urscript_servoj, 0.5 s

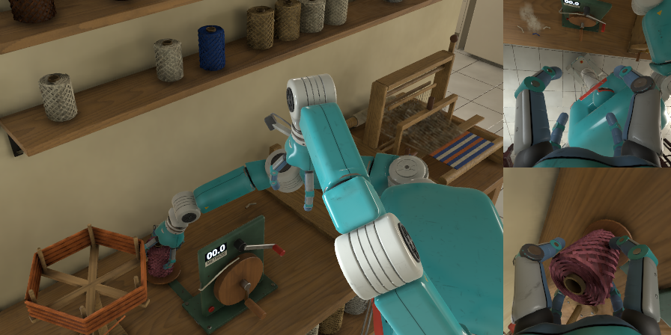R joints 78 34 -98 39 -87 44 79, 702 -318 91, 44 -6 -89, -53 79 -32, 85, tips 0 -49 123, 49 0 123, 0 50 123, -48 0 123. L joints 145 36 -85 72 -32 95 -9, 304 -29 604, -2 -18 -98, 12 -98 18, 97, tips 0 57 124, 54 0 124, 0 -54 124, -54 0 124. Torso joints 504. Camera 344 786 1239, 6 -80 -59, -100 -8 1
servoj([1.3572, 0.5928, -1.7118, 0.6792, -1.5239, 0.7639, 1.3788]) # right
rq_move(83) # right
set_thumb([0.000, -0.049, 0.123]) # right
set_index([0.049, 0.000, 0.123]) # right
set_middle([0.000, 0.050, 0.123]) # right
set_ring([-0.048, 0.000, 0.123]) # right
servoj([2.5266, 0.6207, -1.4880, 1.2580, -0.5532, 1.6656, -0.1632]) # left
rq_move(58) # left
set_thumb([0.000, 0.057, 0.124]) # left
set_index([0.054, 0.000, 0.124]) # left
set_middle([0.000, -0.054, 0.124]) # left
set_ring([-0.054, 0.000, 0.124]) # left
set_torso([0.504])

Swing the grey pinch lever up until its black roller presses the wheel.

servoj([1.3616, 0.5983, -1.7134, 0.6890, -1.5258, 0.7663, 1.3844]) # right
rq_move(0) # right
set_thumb([0.000, -0.071, 0.124]) # right
set_index([0.072, 0.000, 0.123]) # right
set_middle([0.000, 0.073, 0.123]) # right
set_ring([-0.073, 0.000, 0.123]) # right
servoj([2.3610, 0.7307, -1.5590, 1.6645, -0.5884, 1.0344, 0.0534]) # left
rq_move(125) # left
set_thumb([0.000, 0.043, 0.124]) # left
set_index([0.033, 0.000, 0.124]) # left
set_middle([0.000, -0.033, 0.124]) # left
set_ring([-0.033, 0.000, 0.124]) # left
set_torso([0.505])
